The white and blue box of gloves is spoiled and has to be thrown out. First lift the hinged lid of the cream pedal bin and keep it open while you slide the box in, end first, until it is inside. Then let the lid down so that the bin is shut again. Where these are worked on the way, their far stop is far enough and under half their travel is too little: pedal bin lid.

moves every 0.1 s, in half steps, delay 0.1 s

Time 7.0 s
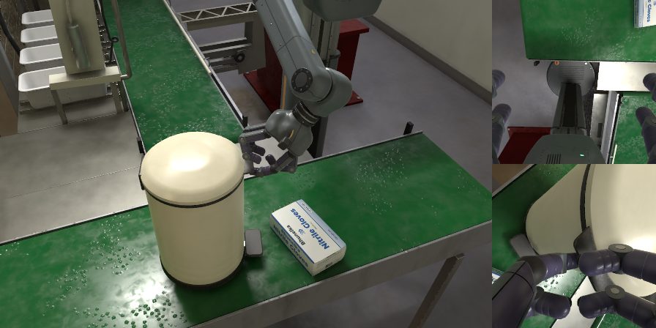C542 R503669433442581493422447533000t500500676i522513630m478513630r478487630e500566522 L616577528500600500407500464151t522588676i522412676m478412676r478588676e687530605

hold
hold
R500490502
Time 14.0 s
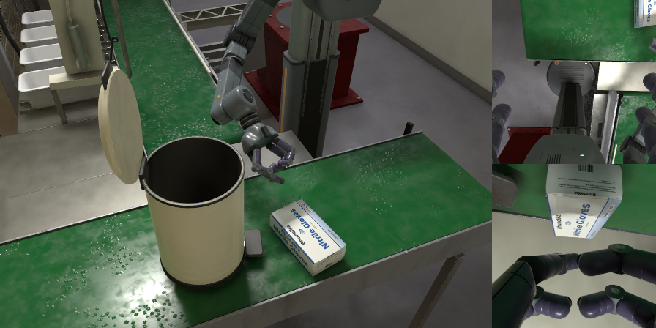C542 R524714469546556431581505559000t500501676i522513630m478513630r478487630e494673620 L616577528500600500407500464151t522588676i522412676m478412676r478588676e687530605

R505536509497508490500
hold
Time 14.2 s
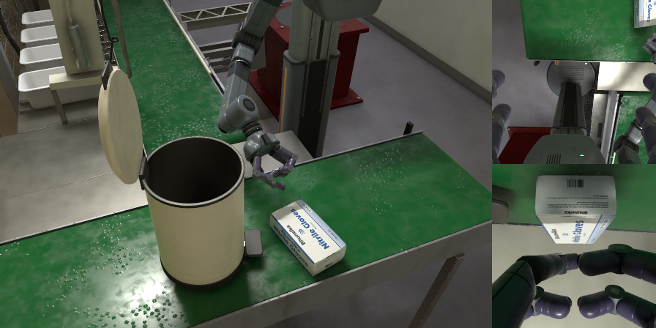C542 R526721470546552428584501554000t500501676i522513630m478513630r478487630e500675623 L616577528500600500407500464151t522588676i522412676m478412676r478588676e687530605

hold
R500500500
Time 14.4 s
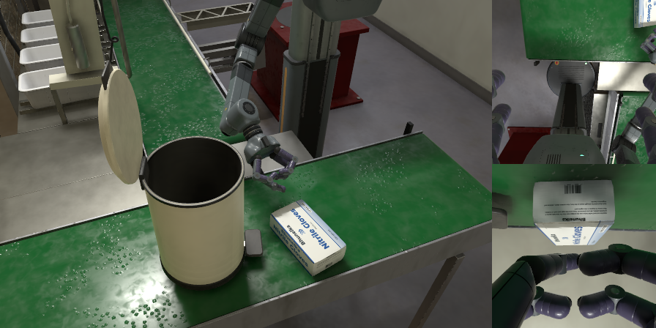C542 R526722471546551427585500553000t500501676i522513630m478513630r478487630e502675624 L616577528500600500407500464151t522588676i522412676m478412676r478588676e687530605

Rt500499501i500500501m500500501r500500501
Rt503487505i500504513m500504513r500496513
Rt509461509i500523536m500524536r500476536
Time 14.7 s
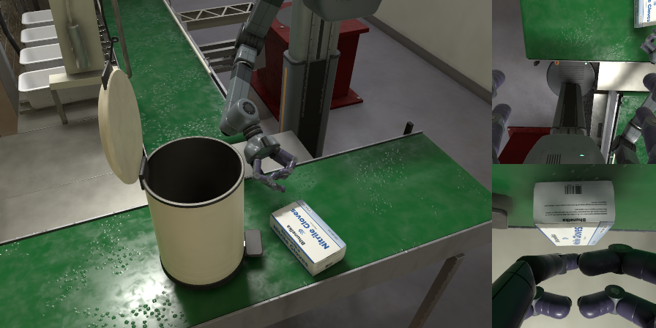C542 R526723471546551427585500553000t500500676i522513630m478513630r478487630e502675624 L616577528500600500407500464151t522588676i522412676m478412676r478588676e687530605

Rt515435505i500554544m500554544r500446544
Rt515431497i500568531m500568531r500432531
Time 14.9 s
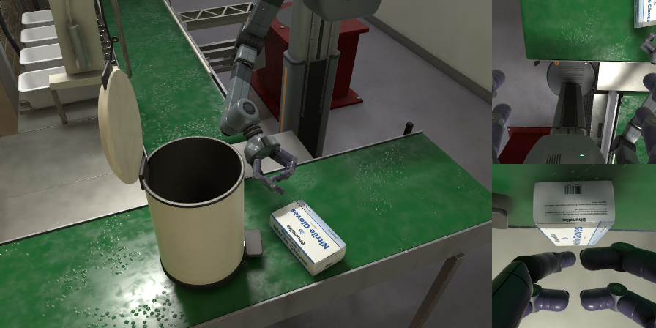C542 R526723471546551427585500553013t503486681i522518645m478518645r478482645e502675624 L616577528500600500407500464151t522588676i522412676m478412676r478588676e687530605

Rt513451492i500551511
Rt508474492i500526499m500526499r500474499
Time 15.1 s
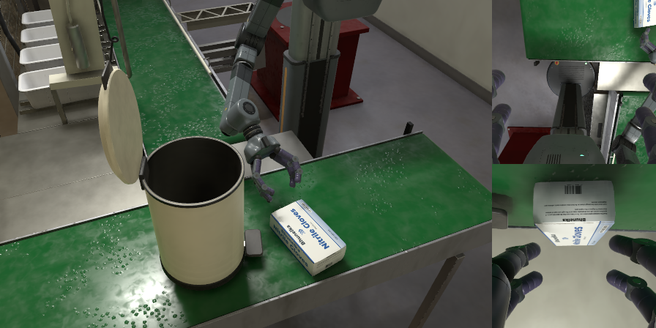C542 R526723471546551427585500553104t514438683i522561677m478561676r478439676e502675624 L616577528500600500407500464151t522588676i522412676m478412676r478588676e687530605

Rm500508499r500492499
hold
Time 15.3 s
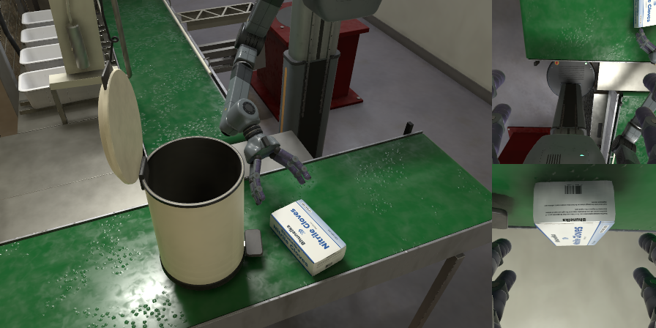C542 R526723471546551427585500553149t520416678i522585677m478585676r478415676e502675624 L616577528500600500407500464151t522588676i522412676m478412676r478588676e687530605

R502502498t501505500i500496500m500495500r500505500
R507512489i500495500m500495500r500505500
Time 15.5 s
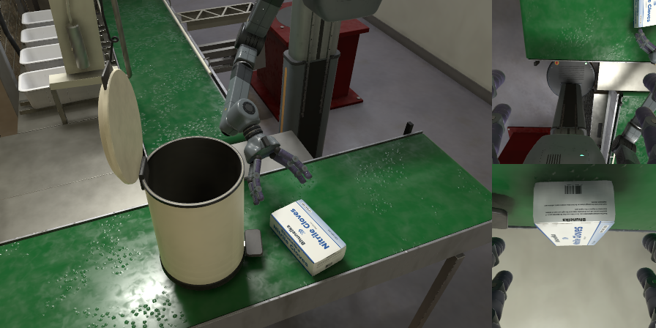C542 R526723471546551427585500553151t522413676i522587676m478588676r478412676e502675624 L616577528500600500407500464151t522588676i522412676m478412676r478588676e687530605

R515524480500500498500m500496500r500504500
R521538473t500503501i500496501m500497501r500503501
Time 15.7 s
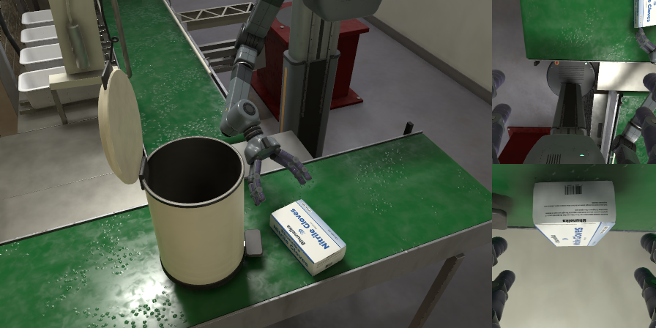C542 R526724470546551427585500553147t522417676i522583676m478583676r478417676e502676623 L616577528500600500407500464151t522588676i522412676m478412676r478588676e687530605

R522546469498500500500t500509502i500487503m500487503r500513503
R520550471t500501501i500496501m500496501r500504501
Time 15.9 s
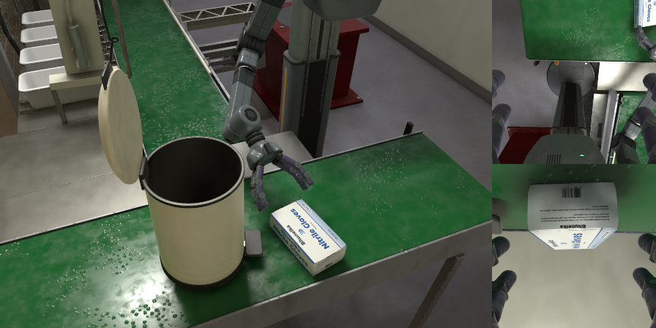C542 R528728467546550427585499553144t522419676i522581676m478582676r478418676e504677619 L616577528500600500407500464151t522588676i522412676m478412676r478588676e687530605

R519552473t500505501i500489502m500489502r500511502
R515546478t500495498i500508498m500507498r500493498
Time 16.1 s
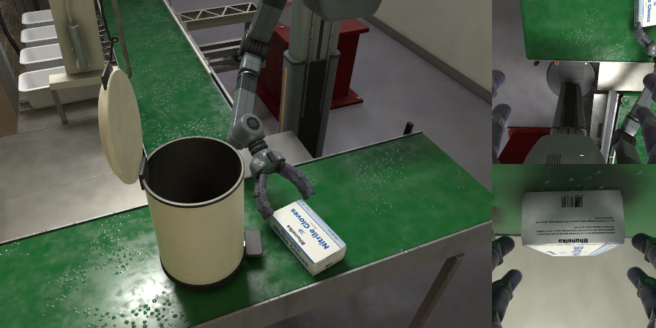C542 R531733463546550427584500554131t522424678i522574678m478575678r478425678e506679615 L616577528500600500407500464151t522588676i522412676m478412676r478588676e687530605

R514540482
R510532486
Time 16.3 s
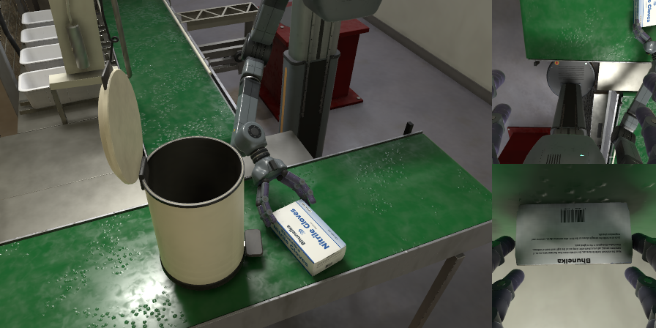C542 R532738460546550427584500554130t522423678i522573678m478573678r478427678e508681612 L616577528500600500407500464151t522588676i522412676m478412676r478588676e687530605

R509524489
hold
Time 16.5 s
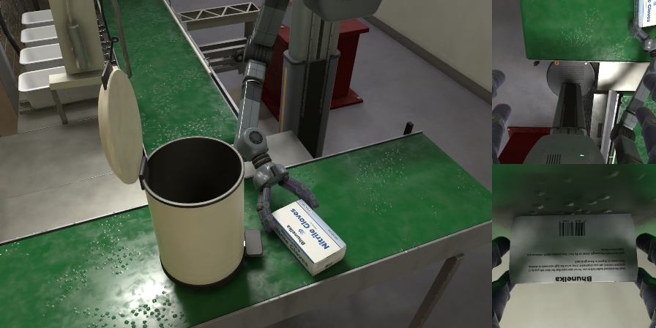C542 R534742459546550427584500553142t522419676i522581676m478580677r478420677e510681609 L616577528500600500407500464151t522588676i522412676m478412676r478588676e687530605

R502502498
hold
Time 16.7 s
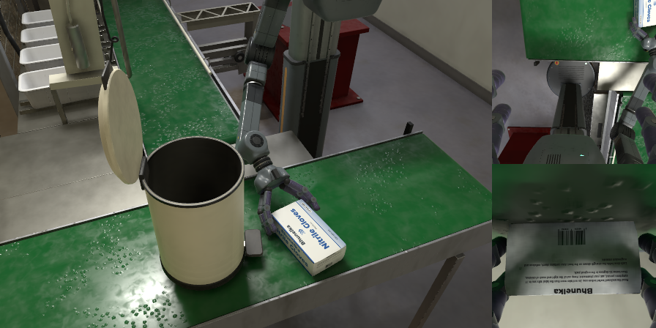C542 R534744458546550427585500553144t522419676i522582676m478581676r478419676e511682608 L616577528500600500407500464151t522588676i522412676m478412676r478588676e687530605

hold
Rt500507501i500496500m500497500r500503500
Rm500496500r500504500
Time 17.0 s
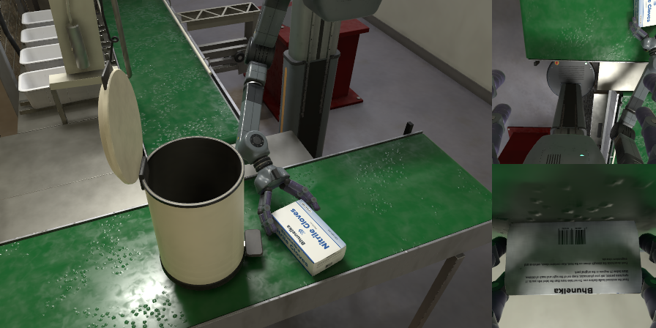C542 R534744458546550427585500553144t522419676i522582676m478581676r478419676e511682608 L616577528500600500407500464151t522588676i522412676m478412676r478588676e687530605

Rt500506500i500496500
Ri500496500m500496500r500503500
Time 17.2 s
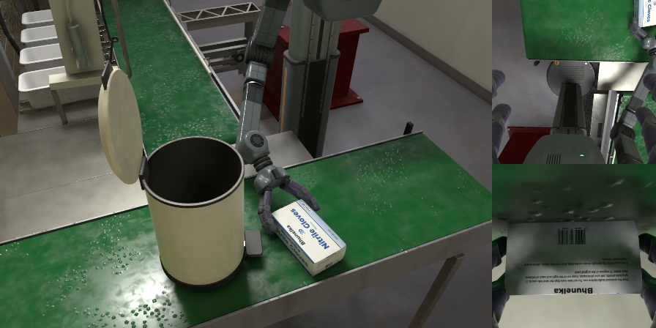C542 R534744458546550427585500553136t522424676i522578676m478579676r478421676e511682608 L616577528500600500407500464151t522588676i522412676m478412676r478588676e687530605

Ri500496500m500496500r500503500
Ri500496500r500503500
Rt500502500i500496500m500497500r500503500
Rt500503500i500496499m500497499r500503499
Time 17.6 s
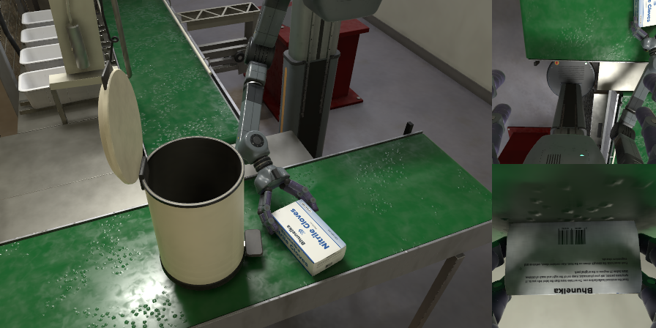C542 R534744458546550427585500553128t522426676i522573676m478574676r478426677e511682608 L616577528500600500407500464151t522588676i522412676m478412676r478588676e687530605

Rt500503500i500496500m500497500r500503500
Rt500503500i500496500m500496500r500504500
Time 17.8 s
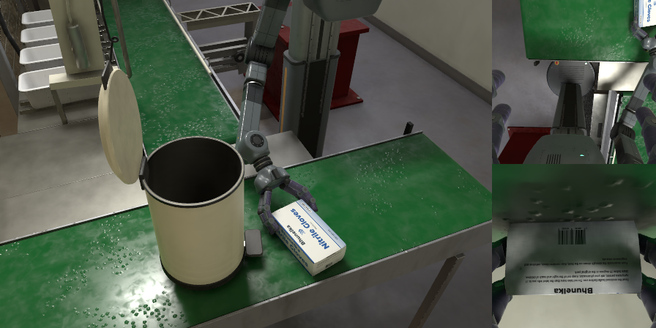C542 R534744458546550427585500553122t522429676i522570676m478571676r478428676e511682608 L616577528500600500407500464151t522588676i522412676m478412676r478588676e687530605

Rt500503500i500495500m500495500r500505500
hold
Rt500499500i500499500m500501500r500499500
Rt500504501i500492501m500493501r500508501
Rt500511501i500483501m500484501r500517501
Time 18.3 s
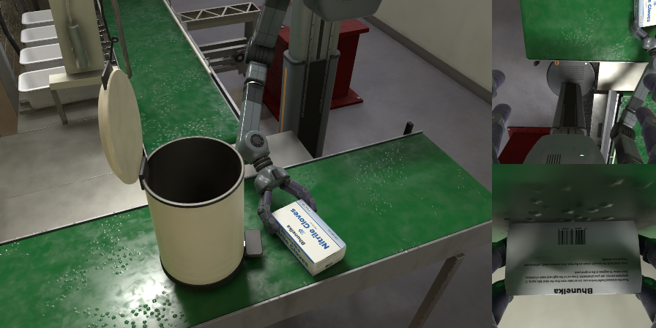C542 R534744458546550427585500553120t522430676i522569676m478569676r478429676e511682608 L616577528500600500407500464151t522588676i522412676m478412676r478588676e687530605

Rt500516501i500476501m500477501r500524501
R500496500
R498476500e497498506
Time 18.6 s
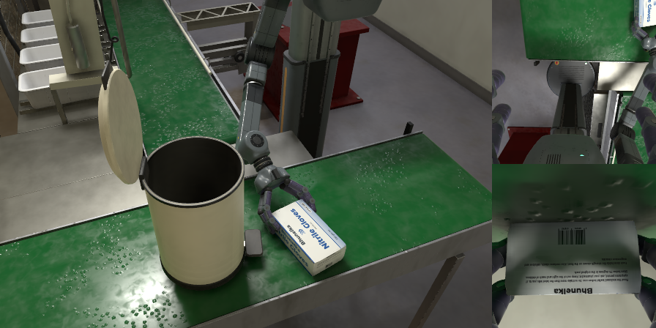C542 R534744458546550427585500553115t522432676i522567676m478567676r478432676e511682608 L616577528500600500407500464151t522588676i522412676m478412676r478588676e687530605

R498450500t500513501e487496512
R498422502499498504500e468490516
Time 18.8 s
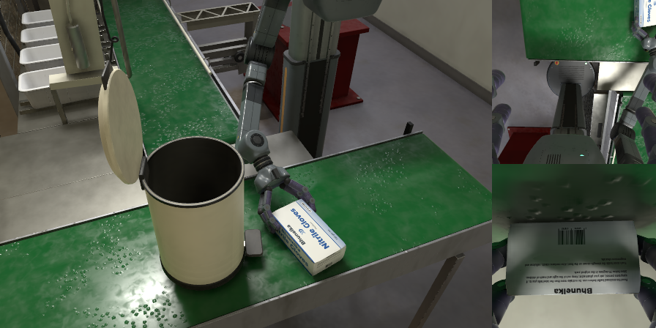C542 R534742458546550427585500553114t522432676i522566676m478566676r478432676e510682609 L616577528500600500407500464151t522588676i522412676m478412676r478588676e687530605

R499402506497494508500e456484516
R497392508496488517500e445478510
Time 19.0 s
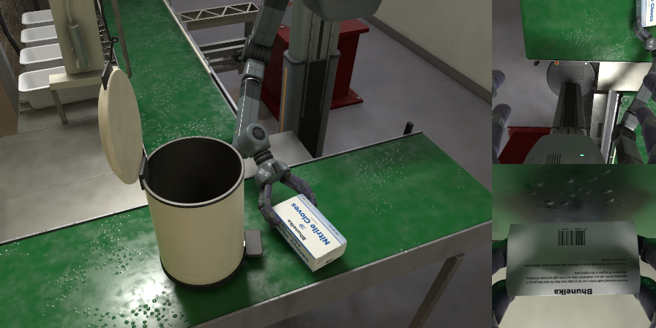C542 R534735458545551427585501553114t522432676i522566676m478566676r478432676e507681611 L616577528500600500407500464151t522588676i522412676m478412676r478588676e687531605

R493392509497482523500e437474498
R493398509498478527500
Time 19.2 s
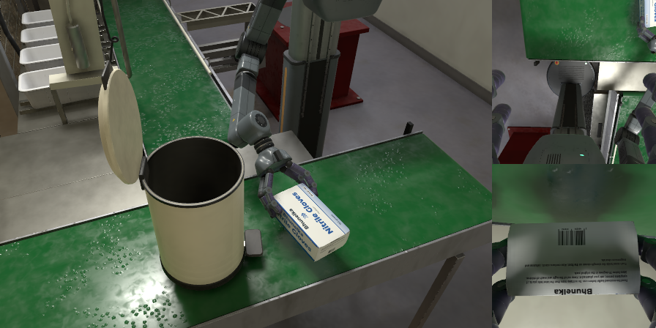C542 R534724459545554428582507556114t522432676i522566676m478566676r478432676e501678612 L616577528500600500407500464151t522588676i522412676m478412676r478588676e687530605

R493404509498476529500
R489406508500476528500
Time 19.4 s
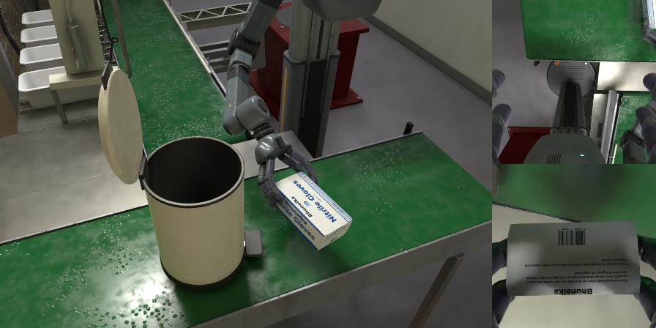C542 R533713460544558432576516563114t522432676i522566676m478566676r478432676e494675611 L616577528500600500407500464151t522588676i522412676m478412676r478588676e687530605

R489404508502474526500
R487406506502474526500
